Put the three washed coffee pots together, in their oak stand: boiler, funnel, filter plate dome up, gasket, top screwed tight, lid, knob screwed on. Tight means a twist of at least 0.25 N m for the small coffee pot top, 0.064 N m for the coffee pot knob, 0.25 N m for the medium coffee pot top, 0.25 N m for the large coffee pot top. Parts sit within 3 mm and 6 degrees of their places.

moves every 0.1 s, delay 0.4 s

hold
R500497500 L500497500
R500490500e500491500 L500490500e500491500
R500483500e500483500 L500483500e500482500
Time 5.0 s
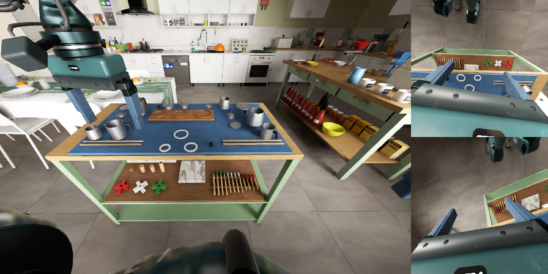C539 R595555276500600501402500520110e628514210 L451542313500600501402500519110e389495271 E511539

R500481500e501480500 L500481500e500479500
R500485500e501484500 L500485500e500483501
R500492500e500491500 L500492500e499491501
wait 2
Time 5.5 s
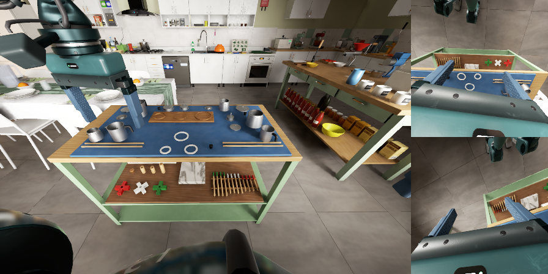C539 R595554276500600501402500520110e628514210 L451542313500600501402500519110e389496271 E511539

hold
hold
hold
B505502496
B516505487
B529508475
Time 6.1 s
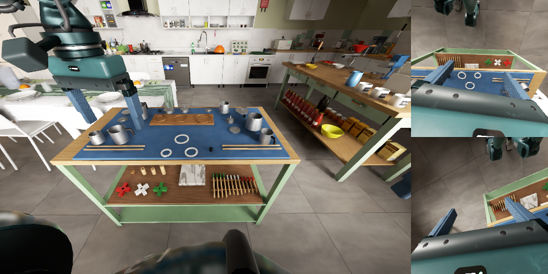C539 R595555276500600501402500520110e628514210 L451543313500600501402500519110e389495271 E511539

B541511465
B551513458
B558515452
B561515449
B562516448
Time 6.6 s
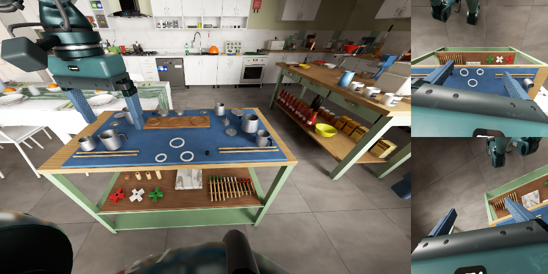C539 R595555276500600501402500520110e628514210 L451542313500600501402500519110e389495271 E511539

B560515450
B553514455
B543511463
B533509472
B521506482
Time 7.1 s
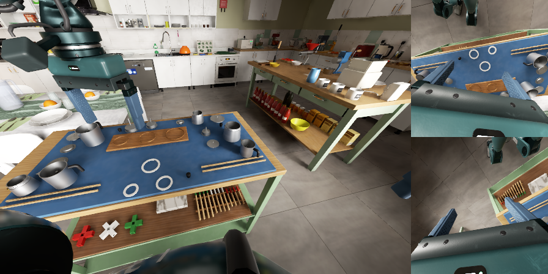C539 R595555276500600501402500520110e628514209 L451543313500600500402500519110e389495271 E511539

hold
hold
hold
hold
hold
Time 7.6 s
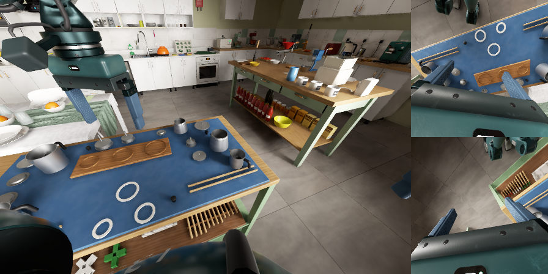C539 R595555276500600500402500520110e628514209 L451543313500600500402500519110e389495269 E511539

hold
hold
L492501499500495500460
L482503497500489500460
L467510494500481500463
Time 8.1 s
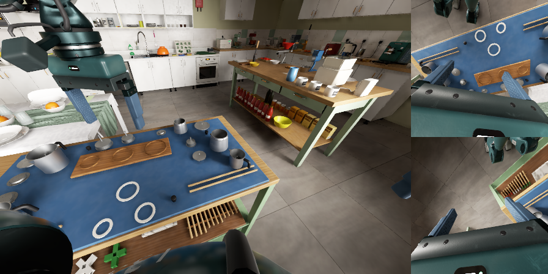C539 R595555276500600501402500520110e628514209 L451543313500600501402500519110e389495271 E511539

L454518492500474500500
L446524491500469500500
L444526491500467501500
L461519493500477501500
L481510496499488501500
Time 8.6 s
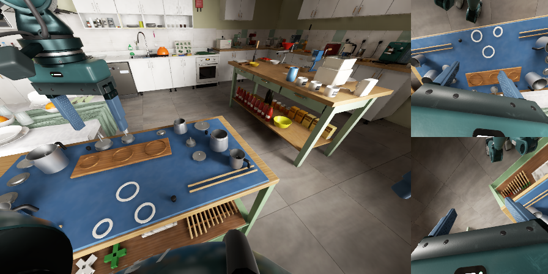C539 R595555276500600501402500520110e628514210 L441545312501600501400501499084e383500267 E511539

L491504498499494501500
L492503499500495501500
L491504498500495501500e498514500
L492504498500496500500e498510497
L494503499500496500500e499507498
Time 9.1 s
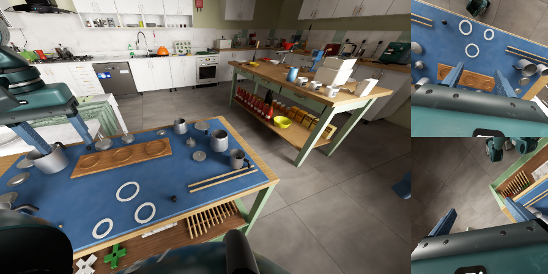C539 R595555276500600501402500520110e628514209 L421555308501600500409501459069e370529261 E511539

L494502499500496501500e498503496
L493504499500496501500e498500493
L492503498500496500500e498498490
L492504498500496500500e498495487
L492504498500495500500
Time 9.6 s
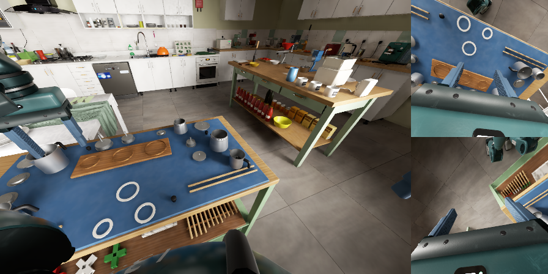C539 R595555276500600501402500520110e628514210 L417557308501600500412501452069e369535261 E511539

L493504498500495500500
L493504498500496500500
L493504499500496500500
L492503499500496500500
L481509496500488500500
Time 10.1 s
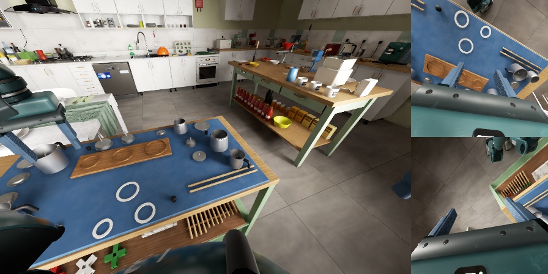C539 R595555276500600501402500520110e628514210 L413559307500600500417500444069e368532253 E511539

L460519491500476500500
L444526486500467500500
L438529484500463500500
L439530483500463500500
L441529483500464501500
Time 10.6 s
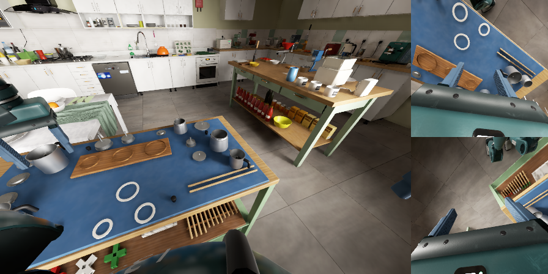C539 R595555276500600500402500520110e628514209 L406562306500600500426500433069e368527245 E511539

L441528482500464501500
L441529481500464501500
L440530479500463501500e501503495
L442529479500463501500
L442528479500464501500
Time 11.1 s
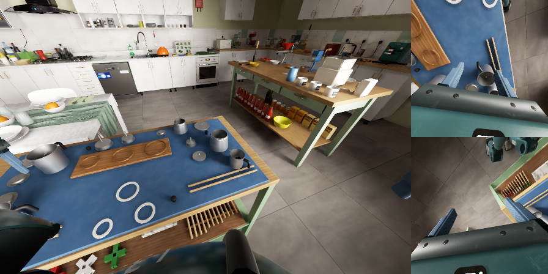C539 R595555276500600501402500520110e628514210 L374578297501600500483500401069e374517223 E511539

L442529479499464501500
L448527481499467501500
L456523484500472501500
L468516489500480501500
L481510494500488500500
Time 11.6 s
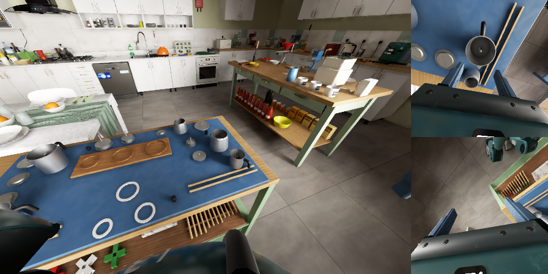C539 R595555276500600501402500520110e628514210 L342593286500600500549500413069e374517221 E511539

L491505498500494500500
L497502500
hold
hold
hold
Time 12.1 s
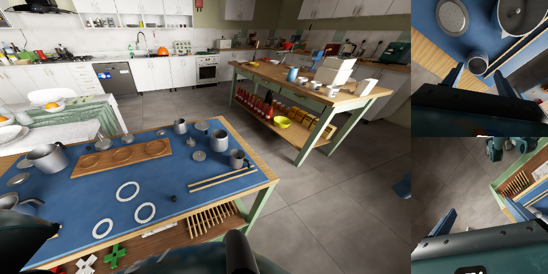C539 R595555276500600501402500520110e628514209 L324602279500600500579500438069e371522227 E511539

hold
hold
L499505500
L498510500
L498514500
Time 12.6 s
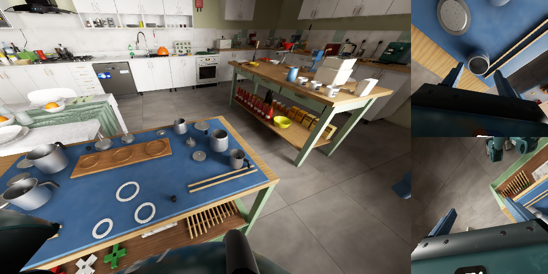C539 R595555276500600501402500520110e628514210 L323603279500600500579500439069e371522227 E511539

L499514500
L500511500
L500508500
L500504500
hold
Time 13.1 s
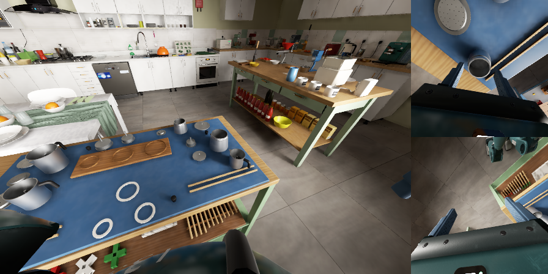C539 R595555276500600501402500520110e628514210 L323607279500600500579500439069e371524228 E511539

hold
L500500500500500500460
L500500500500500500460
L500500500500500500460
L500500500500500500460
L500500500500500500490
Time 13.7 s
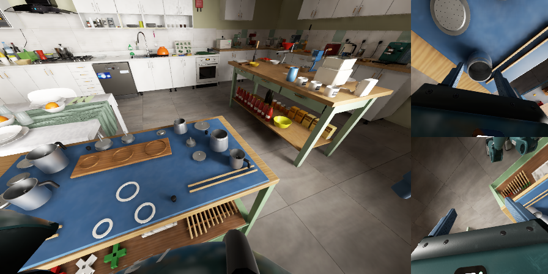C539 R595555276500600501402500520110e628514210 L323610279500600500579500439068e370525229 E511539

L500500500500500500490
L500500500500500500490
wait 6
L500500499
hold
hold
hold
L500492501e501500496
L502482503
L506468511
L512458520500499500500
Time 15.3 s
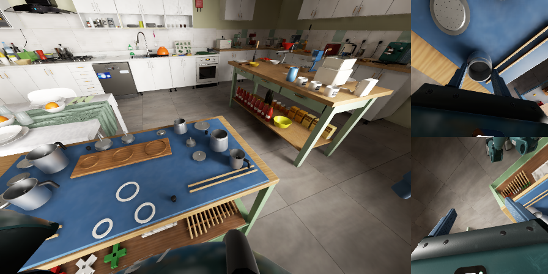C539 R595555276500600501402500520110e628514210 L323610279500600500579500439054e370525229 E511539

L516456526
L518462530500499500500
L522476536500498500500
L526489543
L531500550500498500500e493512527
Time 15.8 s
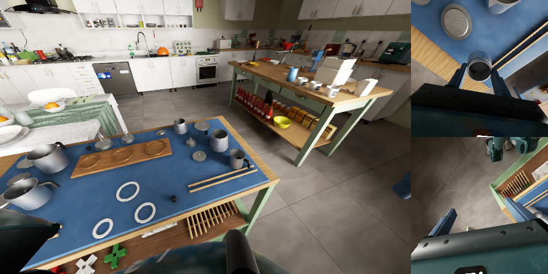C539 R595555276500600501402500520110e628514210 L325598283500600500579500439054e371521228 E511539

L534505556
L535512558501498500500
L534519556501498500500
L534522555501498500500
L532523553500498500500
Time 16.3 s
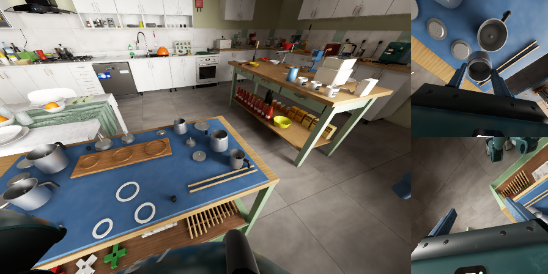C539 R595555276500600501402500520110e628514210 L340587307500600499581500442054e369523241 E511539

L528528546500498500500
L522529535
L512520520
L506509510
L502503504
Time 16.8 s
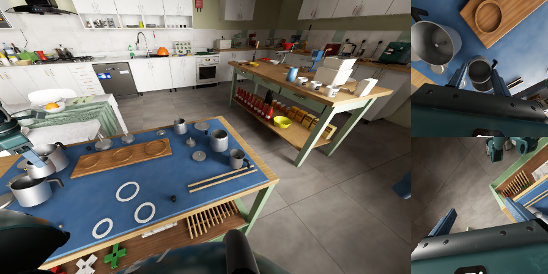C539 R595555277500600501402500520110e627514210 L356594334500600500583500445054e368538260 E511539

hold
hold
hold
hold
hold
